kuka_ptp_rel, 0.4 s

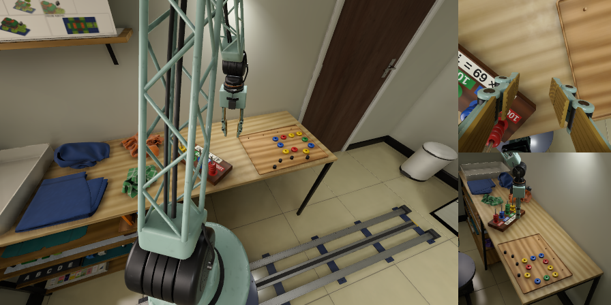R joints 120 27 118 2 35 -8, -284 -560 178, 2 -1 -100, -91 41 -2, 54. Torso joints 54. Base. Head -108 44. Camera -45 132 727, -22 -69 -69, -95 31 0

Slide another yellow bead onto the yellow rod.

PTP_REL {A1 8.03, A2 3.71, A3 -3.64, A4 -0.68, A5 0.07, A6 -1.69}
